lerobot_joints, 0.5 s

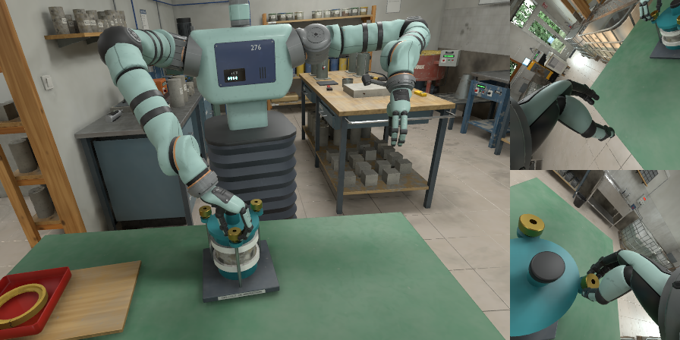R joints 95 36 -130 74 -4 19 101, 542 -110 174, 0 0 -100, 50 87 -1, 21, tips 11 22 104, 21 55 105, 5 56 105. L joints 40 90 -45 123 85 -57 48, 422 311 302, 0 0 -100, -94 33 0, 56, tips 13 -5 105, 21 -73 106, 6 -73 105. Torso joints 428. Base. Camera 1098 -128 574, -90 11 -42, 16 99 -7
{"right_j1.pos": 94.8, "right_j2.pos": 36.3, "right_j3.pos": -129.6, "right_j4.pos": 74.2, "right_j5.pos": -4.2, "right_j6.pos": 18.7, "right_j7.pos": 100.7, "right_grip.pos": 26, "right_thumb_x.pos": 11.4, "right_thumb_y.pos": 21.7, "right_thumb_z.pos": 104.1, "right_index_x.pos": 21.2, "right_index_y.pos": 55.0, "right_index_z.pos": 105.0, "right_middle_x.pos": 4.7, "right_middle_y.pos": 55.7, "right_middle_z.pos": 104.9, "left_j1.pos": 39.9, "left_j2.pos": 90.3, "left_j3.pos": -45.1, "left_j4.pos": 123.0, "left_j5.pos": 85.1, "left_j6.pos": -57.0, "left_j7.pos": 47.9, "left_grip.pos": 69, "left_thumb_x.pos": 12.8, "left_thumb_y.pos": -4.9, "left_thumb_z.pos": 104.8, "left_index_x.pos": 20.6, "left_index_y.pos": -73.1, "left_index_z.pos": 106.0, "left_middle_x.pos": 5.9, "left_middle_y.pos": -73.4, "left_middle_z.pos": 105.5, "t1.pos": 427.9, "forward.pos": 0.0, "left.pos": 0.0, "turn_left.pos": 0.0}

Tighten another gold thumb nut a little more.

{"right_j1.pos": 105.1, "right_j2.pos": 25.0, "right_j3.pos": -138.3, "right_j4.pos": 88.0, "right_j5.pos": 60.0, "right_j6.pos": -36.4, "right_j7.pos": 133.0, "right_grip.pos": 8, "right_thumb_x.pos": 17.0, "right_thumb_y.pos": 46.2, "right_thumb_z.pos": 95.2, "right_index_x.pos": 17.7, "right_index_y.pos": 43.6, "right_index_z.pos": 101.0, "right_middle_x.pos": 4.9, "right_middle_y.pos": 43.8, "right_middle_z.pos": 100.0, "left_j1.pos": 40.0, "left_j2.pos": 90.1, "left_j3.pos": -45.2, "left_j4.pos": 122.9, "left_j5.pos": 85.1, "left_j6.pos": -57.3, "left_j7.pos": 47.9, "left_grip.pos": 70, "left_thumb_x.pos": 12.8, "left_thumb_y.pos": -4.9, "left_thumb_z.pos": 104.8, "left_index_x.pos": 20.5, "left_index_y.pos": -72.7, "left_index_z.pos": 105.9, "left_middle_x.pos": 5.8, "left_middle_y.pos": -73.5, "left_middle_z.pos": 105.4, "t1.pos": 428.0, "forward.pos": 0.0, "left.pos": -0.1, "turn_left.pos": 0.0}
